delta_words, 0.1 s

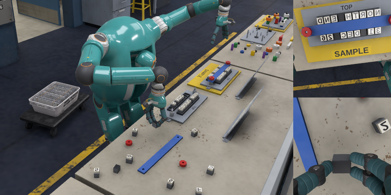R 78 856 1246, -1 100 -1, -72 0 70, 21, tips 0 -20 145, 12 18 146, -12 18 147. L 472 706 1933, 0 100 0, -68 0 -74, 126, tips 0 75 145, 12 -74 147, -12 -74 147. Base. Camera 954, 2 51 86, 100 -4 0

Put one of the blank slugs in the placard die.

R right 23 up 3 away 54 ccw 3 close 15t500510497i500495498m500492498 L right 0 B500500500
